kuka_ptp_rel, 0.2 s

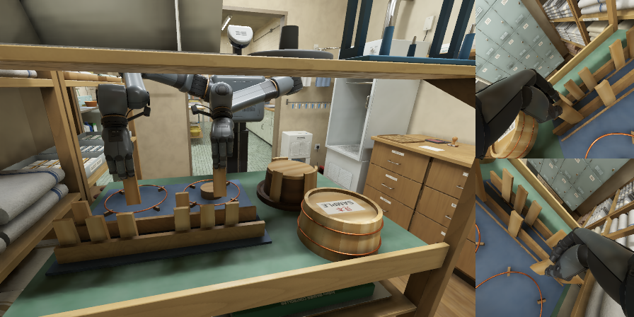R joints 95 86 -112 89 107 -45 6, 603 -452 979, -24 -4 -97, 96 16 -24, 5, tips 18 27 126, 24 49 120, 6 48 118, -13 40 67. L joints 97 12 -91 72 59 -65 86, 636 -190 1006, 5 0 -100, -99 10 -5, 6, tips 17 -34 123, 24 -55 125, 6 -57 124, -14 -42 56. Torso joints 665. Base. Camera 1245 -277 1227, -92 22 -32, 23 97 1

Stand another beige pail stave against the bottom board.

R: PTP_REL {A1 2.48, A2 -0.55, A3 -0.74, A4 7.10, A5 -1.49, A6 0.94, A7 -0.71}
R: GRIP(0.0)
L: PTP_REL {A1 -0.37, A2 12.07, A3 1.07, A4 14.29, A5 -1.02, A6 1.00, A7 -1.93}
L: GRIP(0.0)
